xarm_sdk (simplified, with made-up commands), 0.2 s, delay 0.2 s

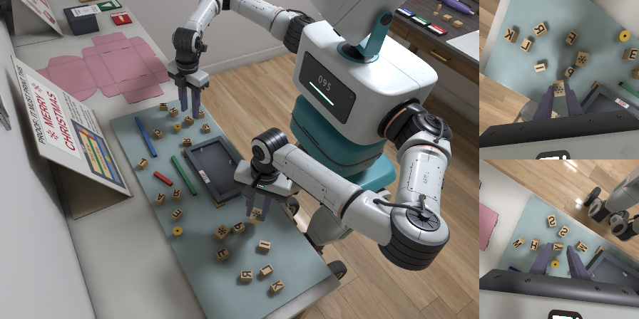R 390 -321 863, 0 0 -100, -44 90 0, 40. L 387 129 869, 0 0 -100, 68 -73 0, 27. Base. Camera 692 503 1626, -35 -56 -75, -88 47 7
right.set_servo_cartesian([389.8, -320.7, 863.4, -179.9, -0.1, -154.1])
right.set_gripper_position(263)
left.set_servo_cartesian([387.3, 129.1, 868.8, 179.9, 0.1, 43.1])
left.set_gripper_position(181)
base.move(0.0, 0.0, 0.0)

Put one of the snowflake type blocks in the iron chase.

right.set_servo_cartesian([389.8, -320.9, 863.2, -179.9, -0.1, -154.1])
left.set_servo_cartesian([407.5, 50.4, 877.4, 179.9, 0.3, 71.5])
left.set_gripper_position(158)
